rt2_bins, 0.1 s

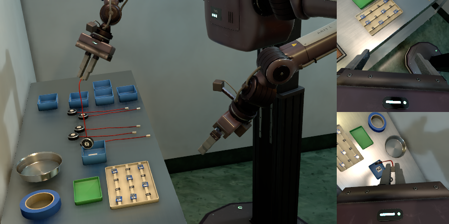R 590 -124 299, 58 5 -81, 59 -71 38, 9. L 394 299 184, 26 -56 -79, -91 -42 1, 110. Base. Camera 1037 1222 792, -44 -80 -42, -86 51 -7

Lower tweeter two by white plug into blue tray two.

0 129 130 125 128 128 128 255 128 128 128 128 128 128 0 128 128 128
